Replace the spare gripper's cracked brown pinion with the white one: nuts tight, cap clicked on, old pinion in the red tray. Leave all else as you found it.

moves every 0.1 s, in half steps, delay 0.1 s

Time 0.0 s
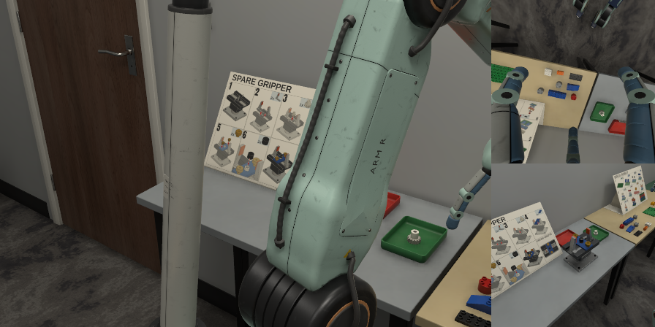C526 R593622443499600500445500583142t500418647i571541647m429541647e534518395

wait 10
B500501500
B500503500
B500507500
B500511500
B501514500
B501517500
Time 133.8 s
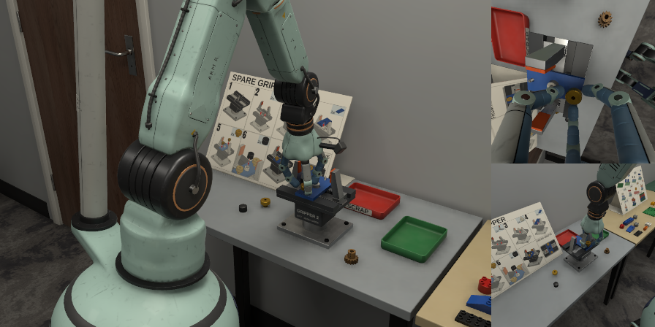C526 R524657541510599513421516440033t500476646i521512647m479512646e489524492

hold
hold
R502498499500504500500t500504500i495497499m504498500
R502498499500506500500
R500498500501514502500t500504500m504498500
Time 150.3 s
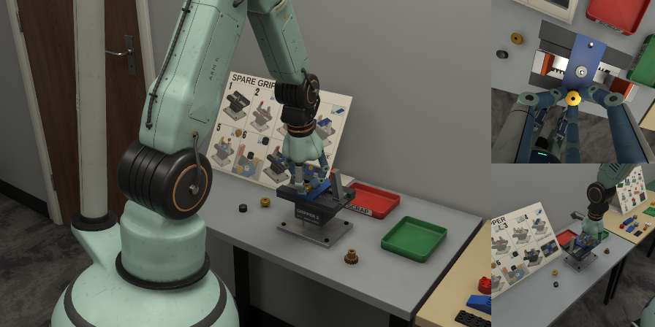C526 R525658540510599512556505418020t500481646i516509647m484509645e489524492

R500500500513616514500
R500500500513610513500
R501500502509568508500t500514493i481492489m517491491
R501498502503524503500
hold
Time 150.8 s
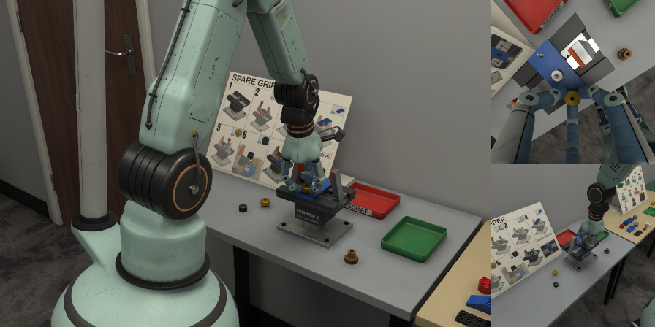C526 R525658540510599512469515406020t500481646i515509646m484508645e489524492

Rt500512495i484493492m515492493
Rt500510496i487494494m512494495
R500498500499490498500t500503498i495498498m504498498
R500498500499472496500t500499500i501500500m499500500
R498494501495436491500t500497500i503501500m498502500
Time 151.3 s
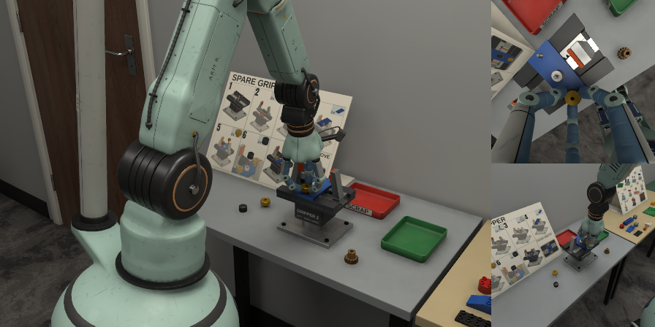C526 R525657540510599512470515406022t500480646i516510646m483508646e489524492

R500492500489404487500t500496500i503501500m498502500
R500494500489388485500
R500498500489388485500t500499500
R500500500488386483500i502501500m499501500
R500500500486386484500t500499500i502501500m499502500
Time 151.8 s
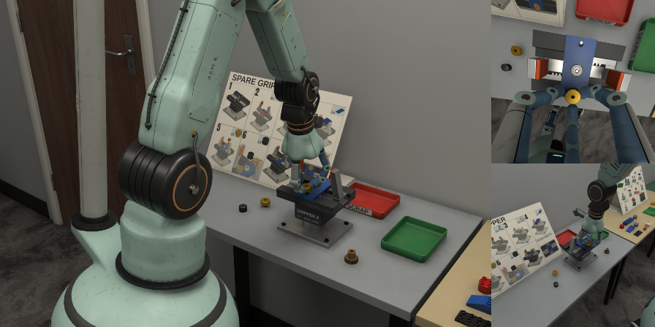C526 R525656540510599513551506414029t500476646i519511647m480510646e489523491

R500500500487384486500t500499500i502501500
R500500500487388486500
R500500500489386485500
R500500500489386485500
R500500500487386486500
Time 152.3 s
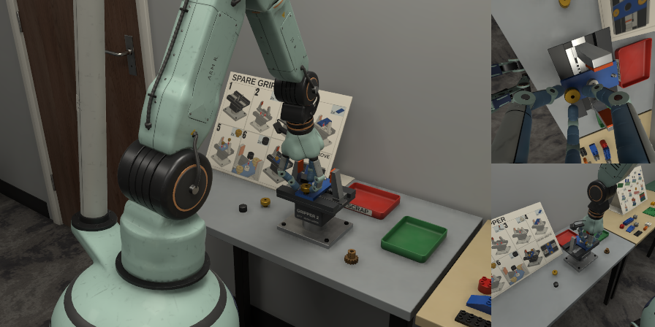C526 R525656540510599513598488515032t500476646i521512647m480512646e489523491

R500500500486386484500
R500500500488386483500
R500500500489386485500
R500500500487384486500
R500500500486386484500
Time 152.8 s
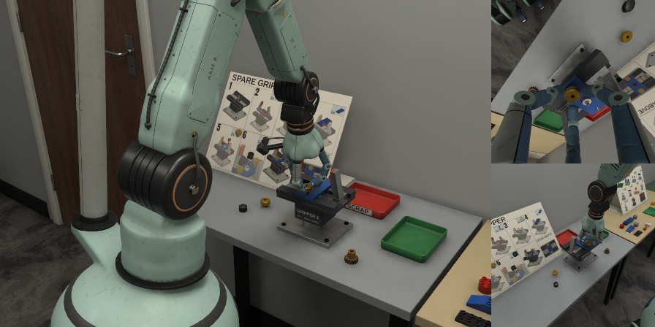C526 R525656540510599513531484594032t500476646i521512647m480512646e489523491

R500500500486386484500
R500500500487386486500
R500502500487388486500
R500504500489388485500
R500506500489386485500
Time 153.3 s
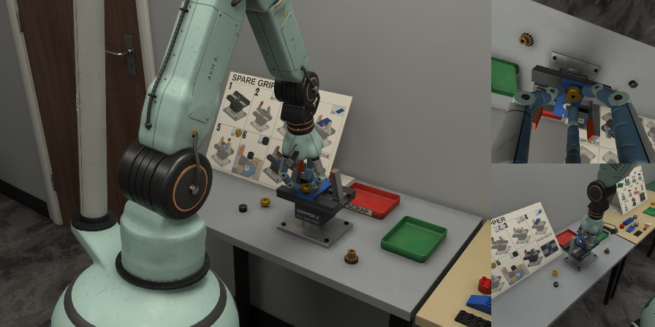C526 R525656540510599513430498571032t500476646i521512647m480512646e489524491

R500508500489394485500
R500506500492436490500
R500502500497476497500
hold
hold
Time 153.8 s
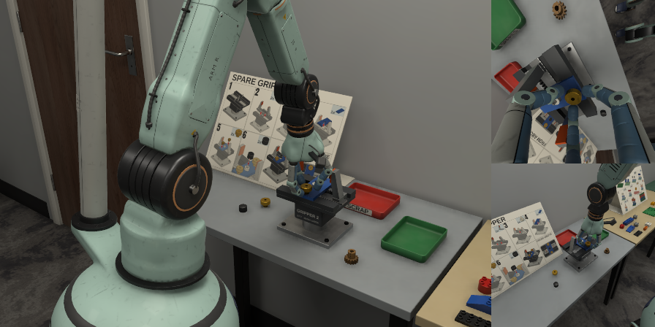C526 R525658540510599513402508517032t500476646i521512647m480512646e489524492

Rt500505500i496497500m503498500
R500500500500502500500
R500500500500504500500t500505500i496497500
R500500500500508500500t500505500i495497500m503498500
R498500501503514501500t500499500i499500500m503498501
R498500501504528505500t500501499i497499499m501500500
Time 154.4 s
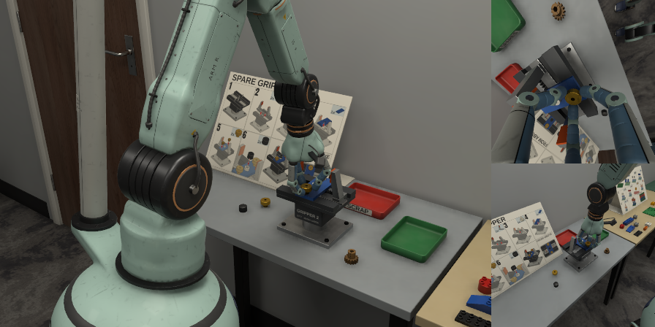C526 R525658540511599512402508520024t500480647i518510647m482510646e489524492

R500500500507562508500t500505498i493497497m504498498
R500500500511596513500t500510496i489495495m508495495
R500500500513610514500t500508497i491495496m507494496
R500500500513614514500t500508497i490495495m507494496
R501498502512614517500i489494494m508493495
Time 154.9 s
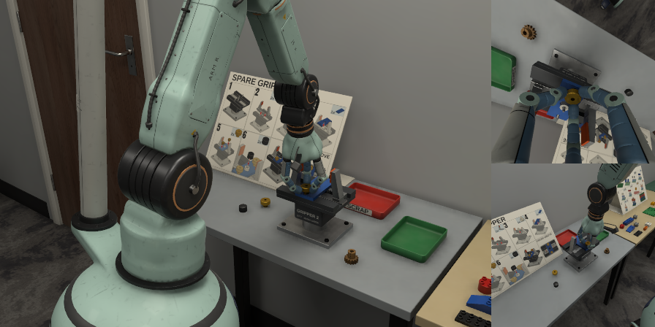C526 R525658540511599513435497576022t500481646i517509647m484511646e489524492

R501498502512612517500t500508497m509492495
R500500500513612514500
R500500500513614514500i488495494
R500500500513614514500
R500500500513614514500
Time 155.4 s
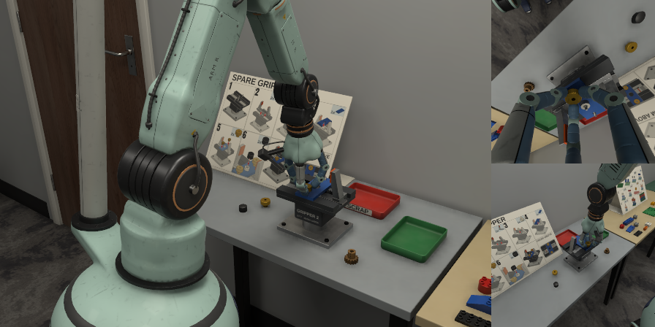C526 R525658540510599512537485592021t500482646i516509647m484510646e489524492

R500500500514612516500
R500500500514612516500
R500500500513614514500
R500500500513612514500
R500500500513614514500
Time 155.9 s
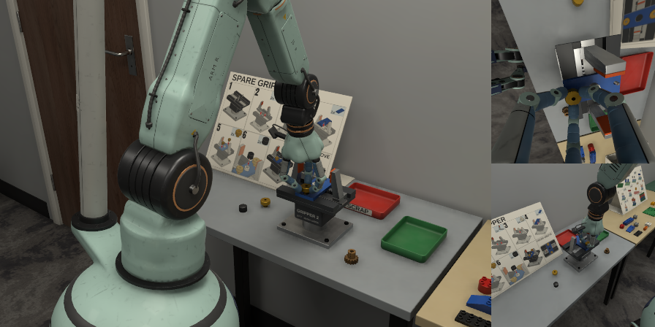C526 R525658540510599512599488510021t500482646i516509647m484510646e489524492

R500500500513614514500i488494494m507492496
R500500500513614514500t500506498i491497496m503493498
R500500500513616514500i490498496m502492498
R501500502513612514500t500507497i488499495
R498500501514614516500t500508496i487500495m502488497
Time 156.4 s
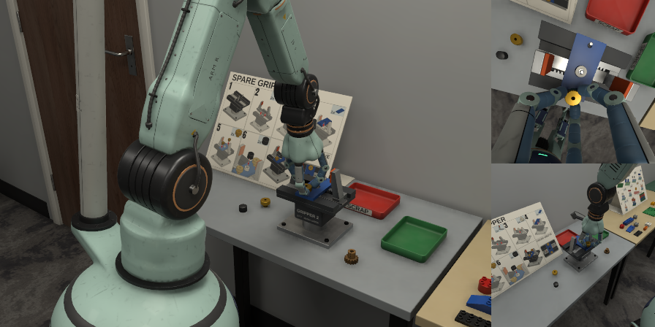C526 R525658540510599513556505417022t500481647i518506647m486513645e489524492

R500500500513616514500t500507497i489500496m503490497
R499500498511606513500i487502495m505489496
R497500499508568510500t500507497i485504495m508490495
Ri483505495m509490495
R499500496500504500500i483503494m509495496
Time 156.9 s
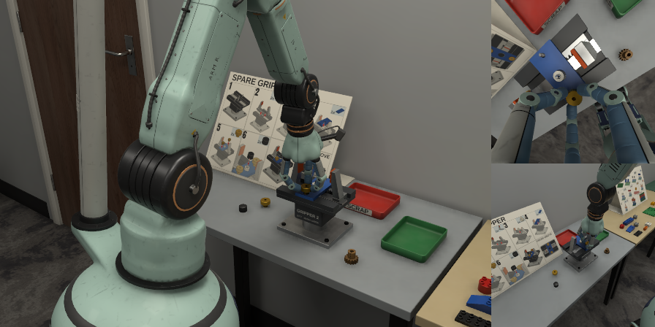C526 R525657541510599513466516407021t500482646i519505646m482506646e489524492

Ri483503494
hold
Rt500505498i490498496m508496497
Rt500502499i496500499m503499499
Rt500499500i501500500m499500500
Rt500497500i502502500m497502500
Rt500496500i503503500m496502500
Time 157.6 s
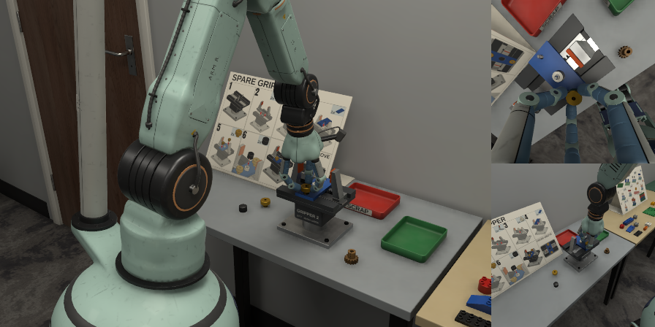C526 R525657540511599513465516408024t500480646i520506647m481507646e489524492

hold
Rm499500500
Rt500499500i501502500m500501500
R501498502t500499500i500503500m501502500
R500480500t500499500m501503500
R499458503500496500500t500499500i499502500
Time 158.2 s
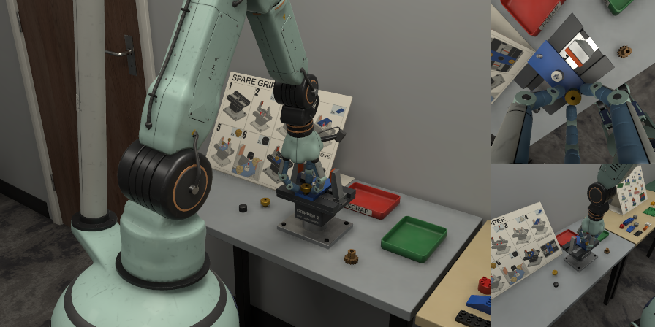C526 R525657540511599513465516408031t500477646i522510647m478509646e489524492

R490438514496476499500
R481430530492452496500i500501500m500501501
R472442548489428493500
R466462560487408492500
R460486569485398494500
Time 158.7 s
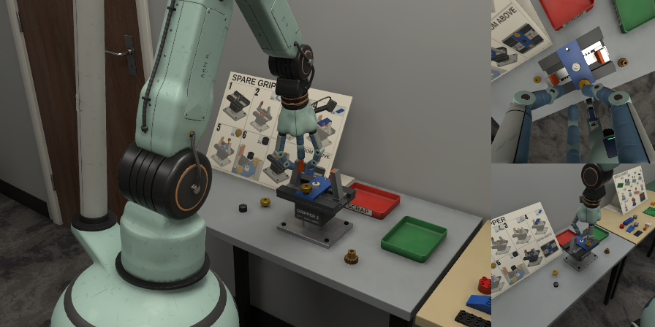C526 R521642546510599512497512401033t500476646i521512647m479512647e482520486

R459504571488398496500
R461520566488400496500
R462532563490398495500
R465544558490396497500
R469554553491398499500
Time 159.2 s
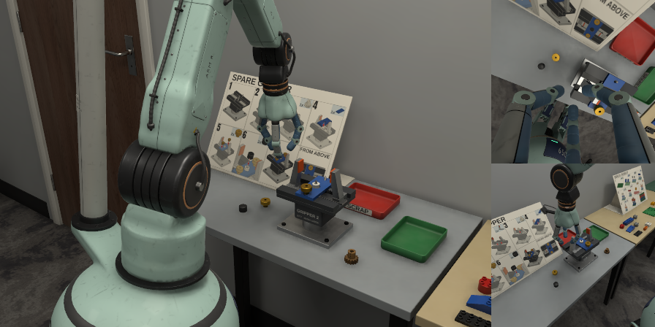C526 R511643563506600506575500434033t500476646i522512647m479512647e483525499

R475562544492398501500
R477570537494396500500
R482574529494396500500
R488576521494400502500
R492580513497414503500
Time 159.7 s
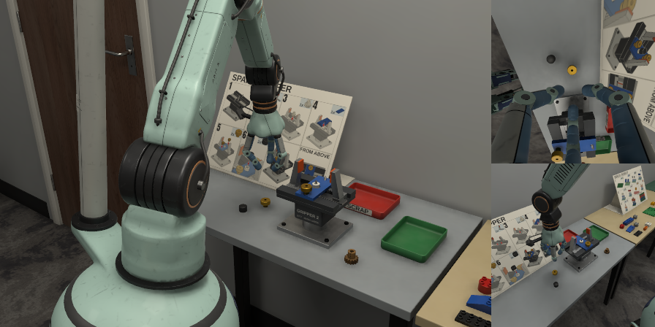C526 R503662576502600502594497534033t500476646i522512647m479512647e485537516

R494580508498436501500
R498562505500464500500
R498542501500486500500
R500520500
hold
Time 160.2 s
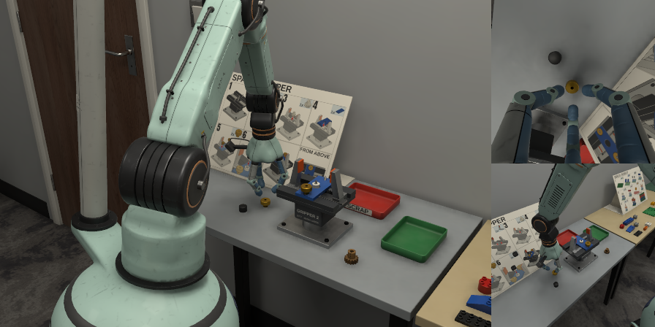C526 R502679578500600500566500575033t500476646i522512647m479512647e488548526

R500500500
hold
hold
R501514497
R502528495
R501532497
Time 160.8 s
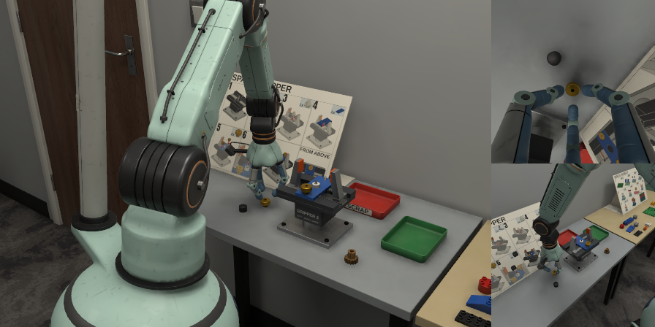C526 R502683578500600500566500575033t500476646i522512647m479512647e489549527

R500530500
R500520500
hold
hold
Rt500505500i495498500m505497500
hold
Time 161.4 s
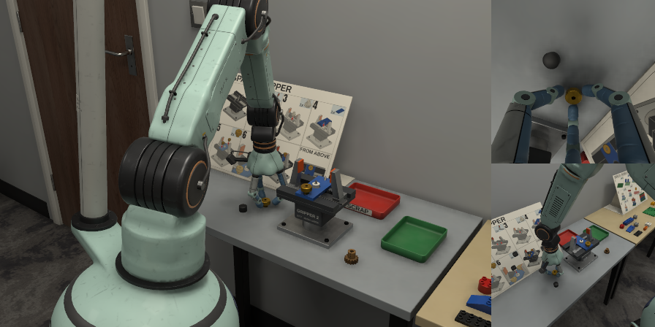C526 R502688577500600500566500575032t500476646i521512647m479512647e490553530

Ri495497500m505497500
Rt500502500i499499499m505497499
Rt500501500i498498499m502499499
Rt500507497i490494495m509495495
Rt500512495i484491492m514492492
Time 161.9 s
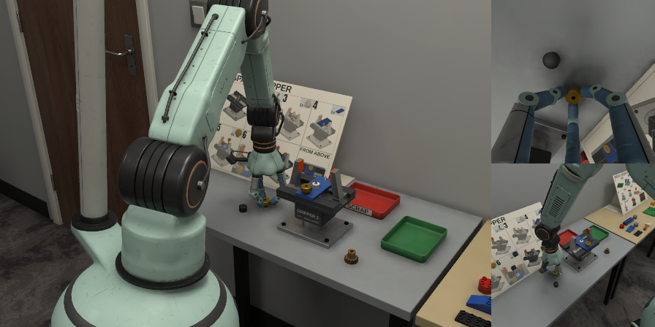C526 R502688577500600500566500575024t500480647i518511647m484509647e490553529

Rt500512494i484491492m514492492
R500496500
R500478500500498500500i486491493
R500456500500492500500t500511495
R501432497500466500500
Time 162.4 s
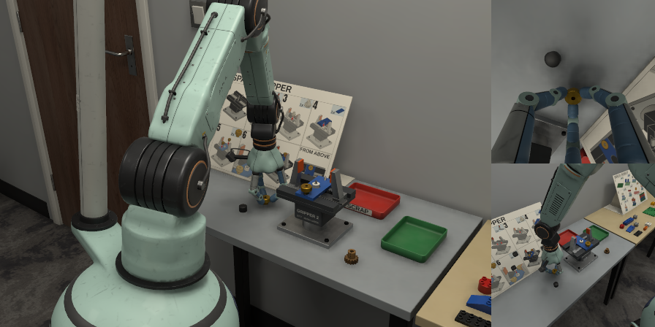C526 R502684577500600500565500576021t500481646i516511646m485509646e489552529

R505416496500436500500
R511416494500416500500t500512495i485489492m514492493
R515418493498402501500t500513494i483488490m516491491
R520422489497396499500t500515493i482487489m518490490
R525424487499394498500t500516492i481487488m519489489
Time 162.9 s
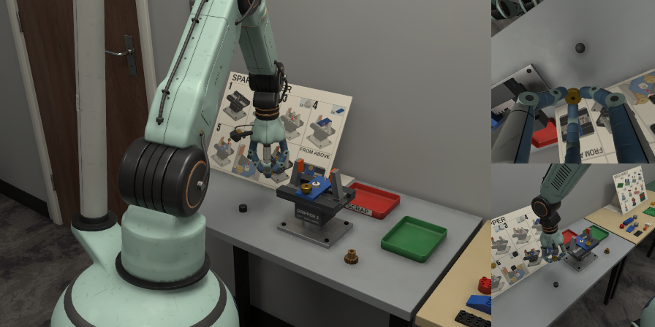C526 R504663576500600500500500600021t500481646i516510646m485509646e487539518

R532428481499394498500
R539434478497396499500
R548442473497396499500
R555450469498394501500
R562462464498394501500
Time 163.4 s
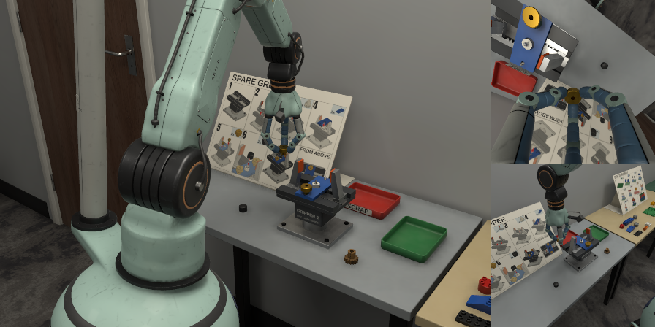C526 R515645570500600500416500554021t500481646i516510646m486508646e487531506

R567476462499394498500
R569496462499394498500
R567514462499398498500
R559536467499414498500
R548552473499436498500
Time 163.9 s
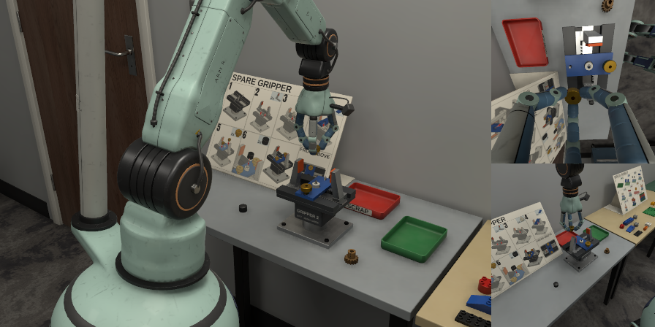C526 R533643560499600500408500462021t500481646i516510646m486508646e492530501

R526552485499464498500i481486488
R509540495499486498500
R500520500
Rt500514494i484488491m515491492
Rt500512495i487490493m512493494
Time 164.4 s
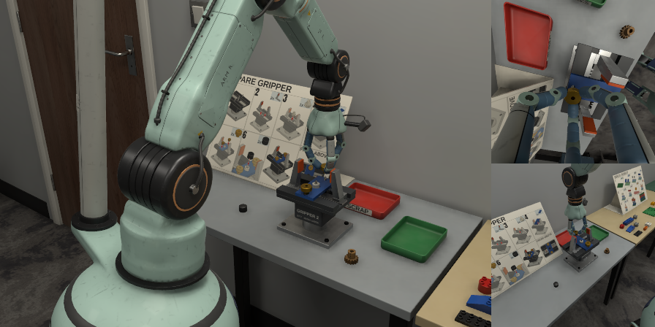C526 R538653557500600500419500441021t500481646i517510646m486508646e498534504

hold
hold
R499510503
R499520503
R499520503
R501516502
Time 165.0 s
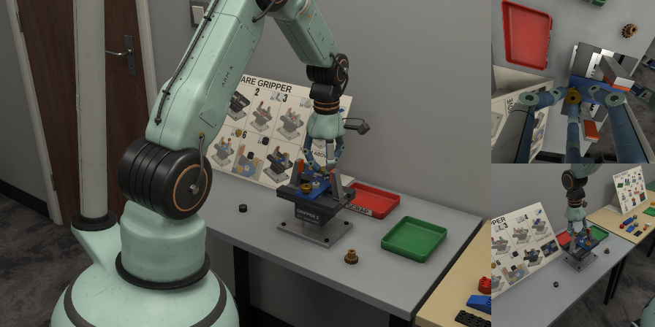C526 R538656557500600500419500441021t500481646i517509646m485508646e499535505

R500508500
hold
Rt500513494i485488491m514491493
hold
R500502500500504500500t500516492i482487489m517489490
R501502502500522500500i480487488
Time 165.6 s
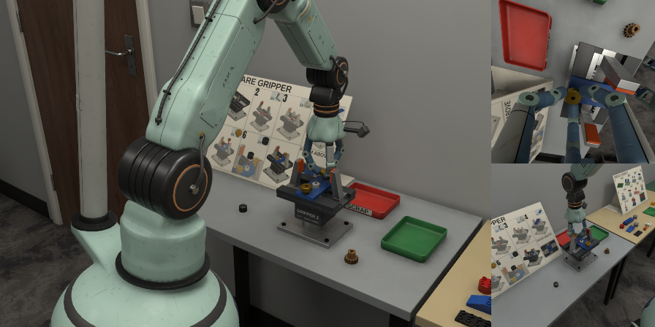C526 R538657557500600500419500442021t500481646i517509646m485508646e499536505

R503502501499546503500m517489489
R503502501497576503500
R502502499496600501500
R502502499494610502500
R502502499494612502500
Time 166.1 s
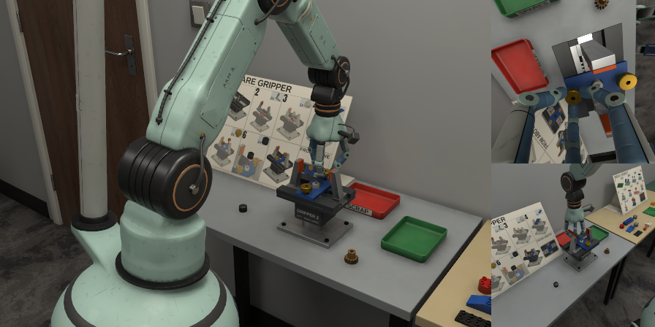C526 R538657558498600498400499502021t500481646i517509646m485509646e500537506

R502502499494612500500
R500502500491610499500
R500502500491612499500
R500502500490612497500
R499500498490610497500
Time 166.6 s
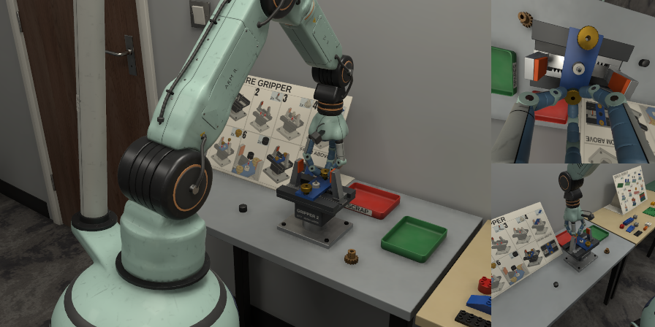C526 R538657558495600494452503588021t500481646i517509646m486508646e501539508

R497502499490614497500
R498502501492612494500
R498500501491612492500
R498500501491610492500
R498500501491610492500
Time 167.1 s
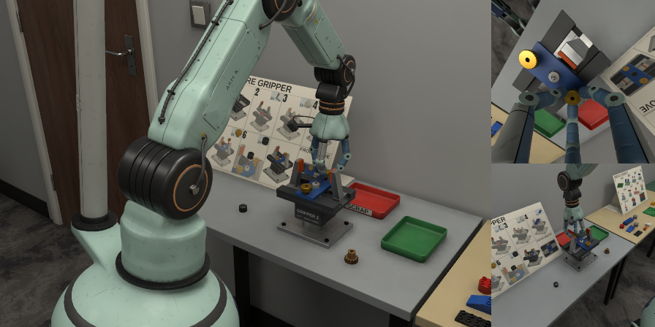C526 R538657557493599491553511584021t500481646i516509646m485508646e502540509

R498500501493612492500t500517491i483488489m518490490
R498500501493612492500
R498500501492610490500
R498500501492610490500
R498500501492612490500
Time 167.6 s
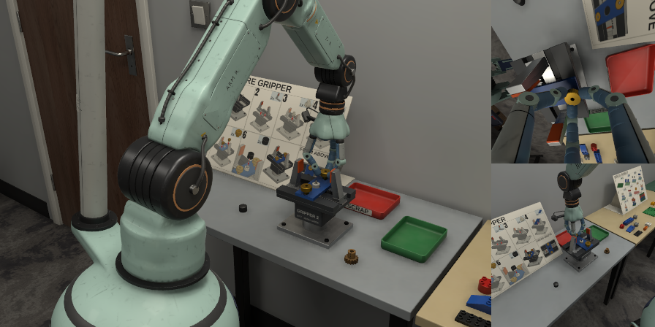C526 R538657557493599491600506495020t500481646i515509645m484508646e502540509

R499500503493610492500
R499500503493614492500
R499500503492612490500i484486490m520489488
R501500502492610490500
R501500502492612490500
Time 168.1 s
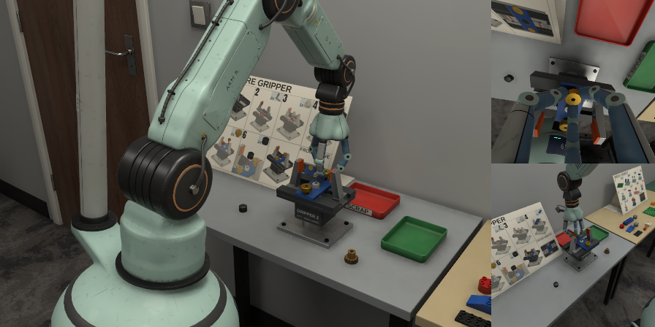C526 R538657557493599491544495411020t500482645i516510646m484509647e502540509

R501496502493610492500
R501494502493602492500
R500494500496564493500
R500494500
hold
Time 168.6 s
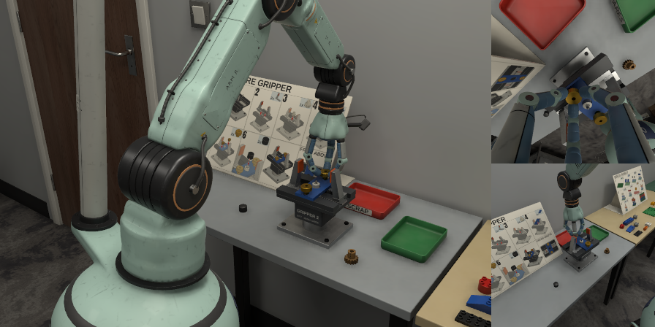C526 R538657557493599491467489406021t500482645i517509646m485509647e502540509

Rt500515493i481487488m519487488
Rt500511495i485490492m514490492
R500496500501490502500t500504499i495496498m505497498
R501496502501472504500t500499500i501500500m499501500
R501494502501436508500t500497500i503501500m498502500
R500492500502404512500t500497499i503501499m498502499
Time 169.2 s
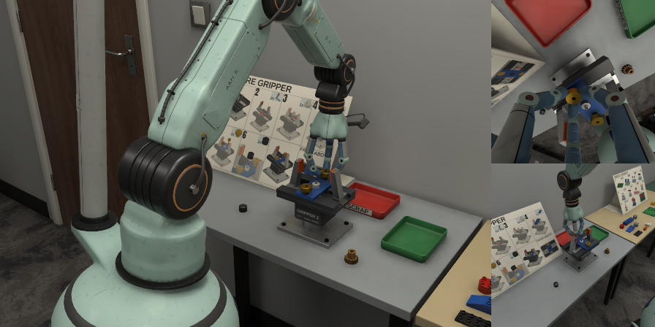C526 R538656558493599491481490402024t500481646i518511647m483510647e502540509

R500494500505388515500
R500498500508384516500t500499500
R502500499508384516500t500499501i501501500m497501500
R502500499510386516500t500498501
R500500500510384516500t500498501
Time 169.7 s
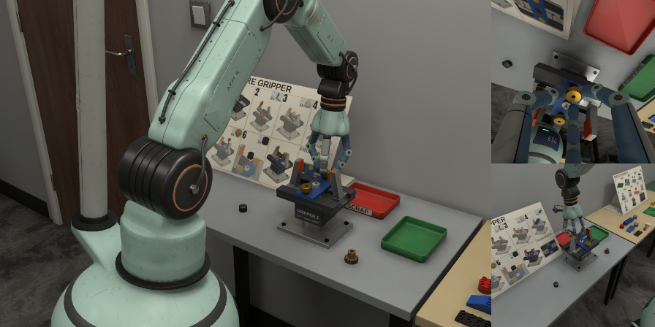C526 R538655558490599487576500436030t500478646i520512646m480512646e503541510

R500502500511386513500
R500502500511386513500
R500500500511386515500t500499500
R500500500511384515500
R500500500511386515500
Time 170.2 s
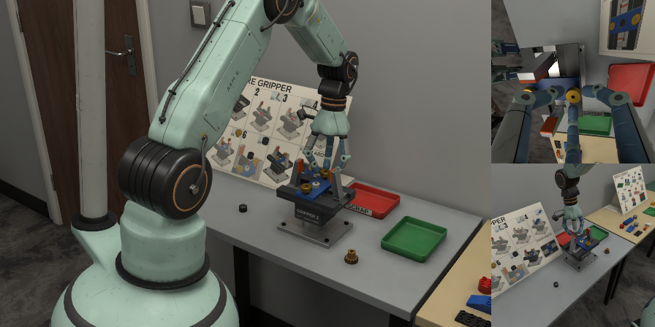C526 R538655558490599487592515537032t500476646i521512646m479512647e503541510

R500500500511384515500
R500502500511388513500
R500502500511386513500
R500500500511386515500
R500500500511384515500
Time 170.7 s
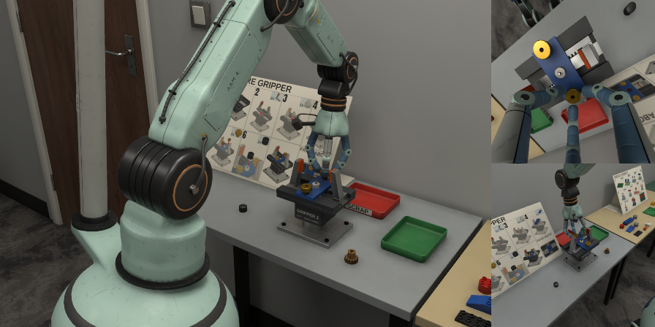C526 R538656558490599487519515597032t500476646i521512646m479512647e503541510

R500500500511386513500
R498500501511386513500
R500500500511386515500
R500500500511384515500
R500500500511386513500
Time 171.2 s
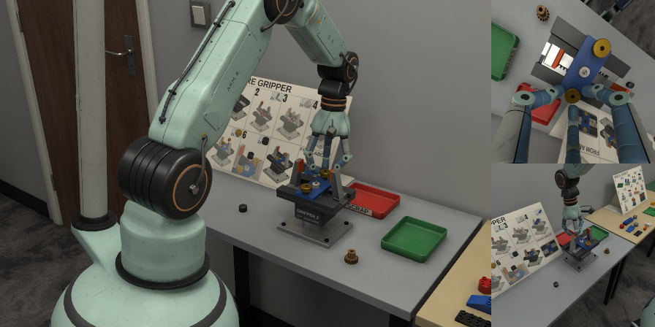C526 R538656558489599487416498553032t500476646i521512646m479512647e503542510

R500502500513386513500
R500504500511386515500
R500506500511384515500
R500508500511392513500
R500504500507434508500
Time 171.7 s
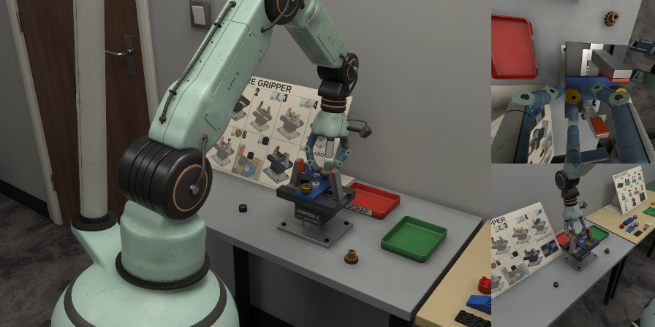C526 R538656558489599487410485460032t500476646i521512646m479512647e503542510

R500500500503478503500
hold
hold
R499500498499502498500t500504500i497498500m504497500
R499500498499506498500
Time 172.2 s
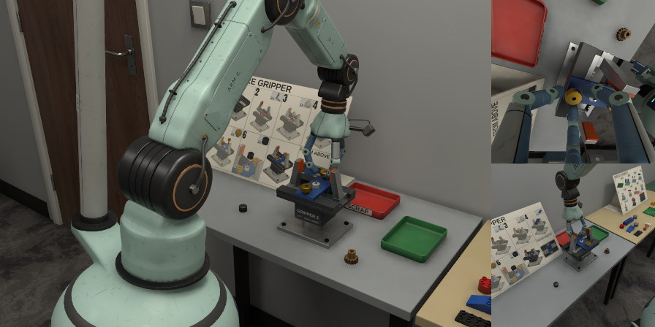C526 R538657558490599487426484435032t500476646i521512646m479512647e503542510

R500500500497514499500t500504500i497498500m504498500
R500500500497528497500t500504501i497498501m505498500
R500500500493564492500t500499500i499500500m505498500
R500500500490598489500t500504498i494497497m506495497
R500502500489612487500t500510494i486493492m512491492
